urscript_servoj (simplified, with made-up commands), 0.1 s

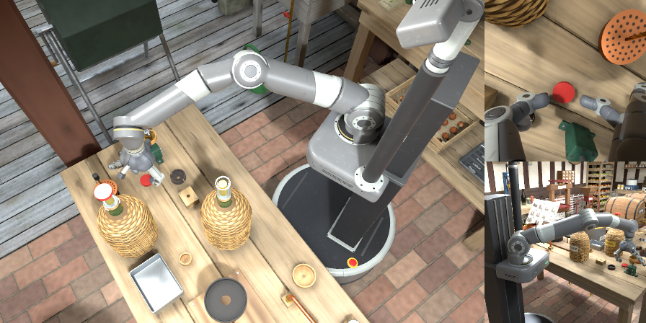R joints -24 67 43 55 -63 79 32, 601 510 34, 1 7 -100, 99 10 2, 51, tips 0 -39 161, 30 122 159, 0 35 163, -30 125 157. Torso joints 642. Base. Camera -60 836 1249, 29 -41 -86, -82 -57 0
servoj([-0.4117, 1.1728, 0.7591, 0.9649, -1.1030, 1.3789, 0.5547])
rq_move(170)
set_thumb([0.000, -0.039, 0.161])
set_index([0.030, 0.122, 0.159])
set_middle([0.000, 0.035, 0.163])
set_ring([-0.030, 0.125, 0.157])
set_torso([0.642])
set_base([0.000, 0.000, 0.0000])

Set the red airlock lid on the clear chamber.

servoj([-0.4146, 1.1825, 0.7559, 0.9645, -1.1023, 1.3675, 0.5612])
rq_move(169)
set_index([0.030, 0.125, 0.157])
set_middle([0.000, 0.036, 0.163])
set_ring([-0.030, 0.125, 0.156])
